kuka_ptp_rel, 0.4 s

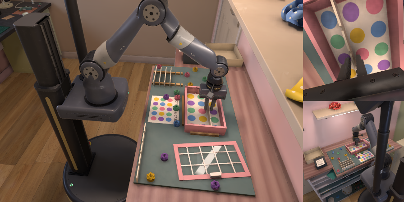R joints 3 49 74 0 57 87, 581 -27 43, 0 0 -100, -100 1 0, 16. Torso joints 500. Base. Camera 391 -794 734, -8 75 -66, 99 10 0

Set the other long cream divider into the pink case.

PTP_REL {A1 0.09, A2 -1.82, A3 -0.24, A4 -0.01, A5 2.05, A6 -0.08}
